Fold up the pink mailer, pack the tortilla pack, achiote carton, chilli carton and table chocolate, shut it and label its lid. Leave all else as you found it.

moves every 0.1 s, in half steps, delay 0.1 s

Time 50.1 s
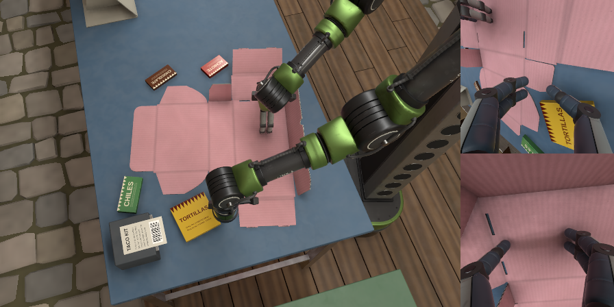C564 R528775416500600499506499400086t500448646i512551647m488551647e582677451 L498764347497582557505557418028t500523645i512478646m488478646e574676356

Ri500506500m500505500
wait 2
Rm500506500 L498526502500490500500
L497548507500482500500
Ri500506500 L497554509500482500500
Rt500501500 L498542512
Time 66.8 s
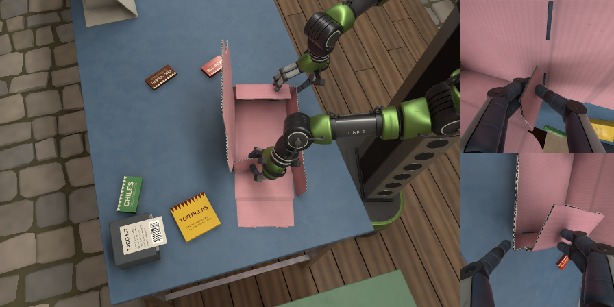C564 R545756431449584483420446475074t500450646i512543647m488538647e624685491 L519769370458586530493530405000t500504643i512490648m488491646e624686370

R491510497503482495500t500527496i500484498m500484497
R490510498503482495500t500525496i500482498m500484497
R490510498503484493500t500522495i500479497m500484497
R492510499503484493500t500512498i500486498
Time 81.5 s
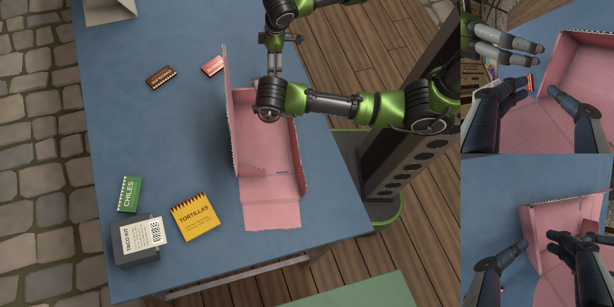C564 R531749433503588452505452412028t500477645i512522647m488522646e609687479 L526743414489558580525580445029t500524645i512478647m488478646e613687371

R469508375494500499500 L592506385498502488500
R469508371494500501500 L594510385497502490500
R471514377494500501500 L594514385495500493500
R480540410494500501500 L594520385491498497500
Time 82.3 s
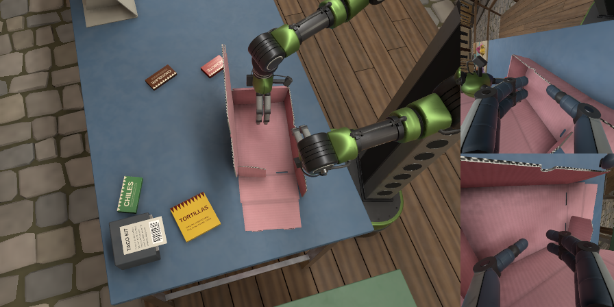C564 R524764407503586448505448415029t500477645i512523647m488522646e592683467 L554750376490564576530575441029t500523646i512478647m488478646e632685378

R503568504500500500500 L559574392480492513500
R500550502 L543592396478488517500
R502540502 L526598407479488519500
R502526502 L515576435482490517500
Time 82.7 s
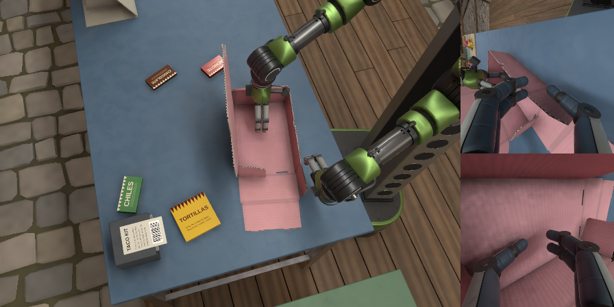C564 R524773407503586448505448415025t500480644i512522647m488522646e589682465 L561763360480569569527572436029t500523646i512478647m488478646e631684384

Rt500496502 L507546463
Rt500493503
Rt500491504 L501508494496500501500
Rt500489505
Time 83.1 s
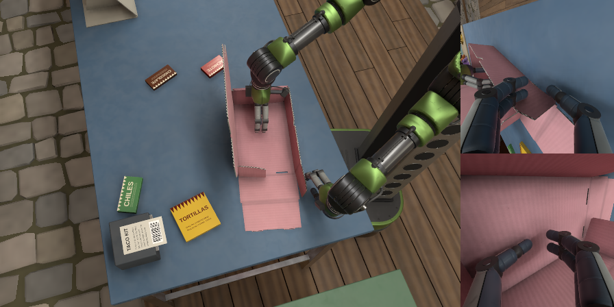C564 R524774408503586449505449414021t500484642i512522647m488522646e588682465 L562768355475572565525570433029t500523646i512478647m488478646e630684385

Rt500487505
Rt500486505 L502500498
R503516495t500484505 L514500496500496500500
R503520495t500483505 L517500491500492500500
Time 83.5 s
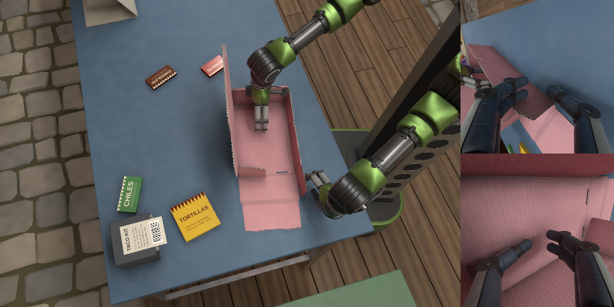C564 R524774408503586449505449414022t500483643i512522647m488522646e588682465 L562769355476572565525570433029t500523646i512478647m488478646e630684385

Rt500482505 L485498480500492500500
Rt500480506 L439496471
Rt500479506 L399494475500504500500
Rt500477506 L381492492500512500500
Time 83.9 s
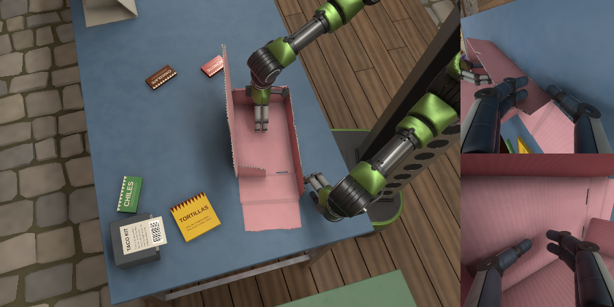C564 R524774407503586449505449414022t500483643i512522647m488522646e588682464 L557768352474572564527570433029t500523646i512478647m488478646e626685381

Rt500476506 L381488532496522499500
R504522497t500474506 L393486569493530497500
Rt500473505 L420486597493534497500
Rt500472505 L445490607496536499500m500498501
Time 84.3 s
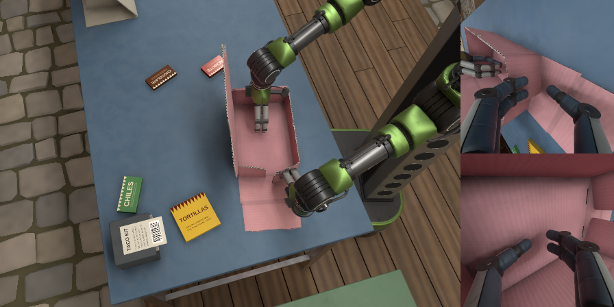C564 R524774407503586449505449414023t500483644i512522647m488522646e588682464 L540766359484574565518567428028t500523646i512478646m488479646e618687372

Rt500471505 L474494597498536500500
Rt500470505 L496496581500538502500
Rt500469505 L520498564502538500500
Rt500468505 L534500552502536500500i500498501m500501500
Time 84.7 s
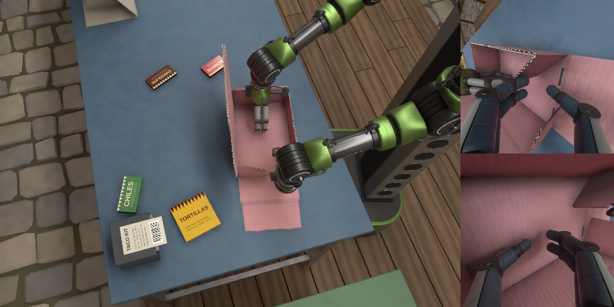C564 R524774407503586449505449414023t500482644i512522647m488522646e588682464 L538765373498575566503566425028t500523646i512479646m488477647e618687371

L531502534502526500500
Rt500467504 L518502515i500498501
Rt500467504 L495502493500496500500i500498501
Rt500466504 L474500476500480500500
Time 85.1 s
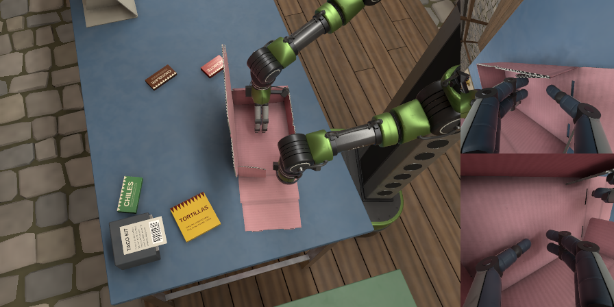C564 R524773407503586449505449414024t500481644i512522647m488522646e588682464 L542765377504574567495567426029t500523646i512478647m488478647e620687372

Rt500466504 L465500459500468500500
L467502444500462500500i500499500
Rt500466503 L485504425500462500500i500500499
Rt500465503 L504506408500462500500
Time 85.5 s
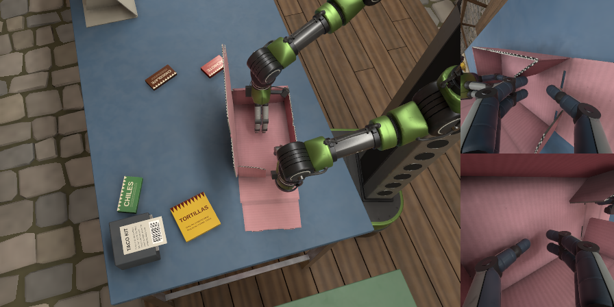C564 R524773407503586449505449414025t500481644i512522647m488522646e588682464 L538765369492574567509567426029t500523646i512477647m488478647e618687372

L535508396504462499500
L554512389506466501500i500501500
Rt500465503 L536506387500482500500
L501500389492504499500
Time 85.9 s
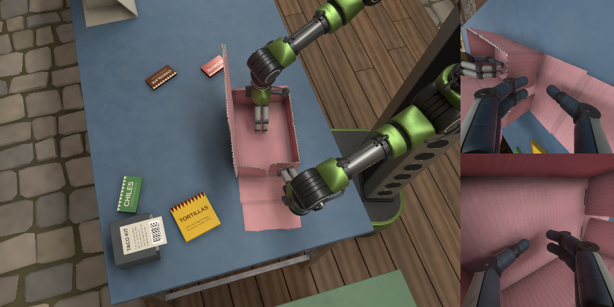C564 R524773407503586449505449414026t500479644i512522647m488522646e588682464 L543767352479572566521569431029t500523646i512477647m488478647e618687373

L469494387483520496500
L453490386481528495500
L447488387481528495500
L447488393481528495500
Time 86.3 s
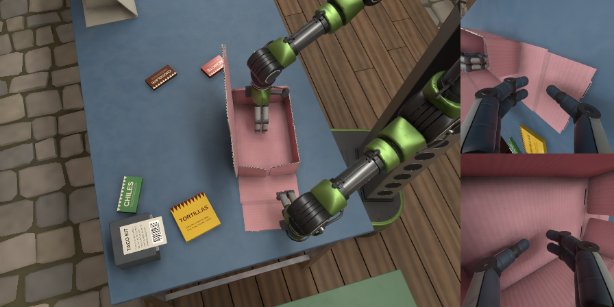C564 R524773407503586449505449414026t500479644i512522647m488522646e588682464 L538766334488578562514563423028t500523646i512478647m488478647e607686364

Rt500466504 L462490423485520496500
L477494457
hold
hold
